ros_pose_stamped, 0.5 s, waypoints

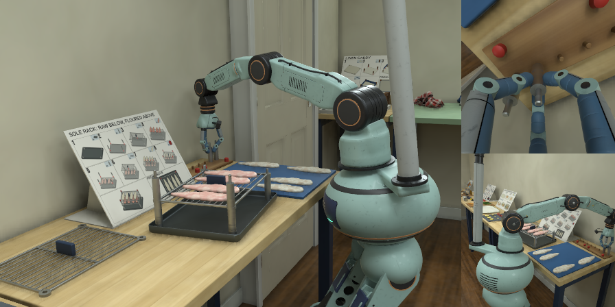R 436 -524 62, 0 1 -100, 100 -5 0, 14, tips 0 -15 145, 14 7 145, -12 7 145. Base. Camera 388 1421 495, -2 -97 -23, -100 3 -4
pose: {position: {x: 0.4358, y: -0.5236, z: 0.0625}, orientation: {x: -0.723, y: -0.691, z: -0.002, w: 0.004}}
gripper: {position: 0.0141}
thumb: {thumb_x: 0.0000, thumb_y: -0.0155, thumb_z: 0.1450}
index: {index_x: 0.0135, index_y: 0.0074, index_z: 0.1452}
middle: {middle_x: -0.0123, middle_y: 0.0073, middle_z: 0.1449}
base: {forward: 0.0000, left: 0.0000, turn_left: 0.000}

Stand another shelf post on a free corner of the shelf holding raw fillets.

pose: {position: {x: 0.4369, y: -0.5019, z: 0.0985}, orientation: {x: -0.723, y: -0.691, z: -0.002, w: 0.004}}
gripper: {position: 0.0000}
thumb: {thumb_x: 0.0000, thumb_y: -0.0026, thumb_z: 0.1380}
index: {index_x: -0.0040, index_y: -0.0025, index_z: 0.1341}
middle: {middle_x: 0.0036, middle_y: -0.0018, middle_z: 0.1349}
base: {forward: 0.0000, left: 0.0001, turn_left: 0.000}
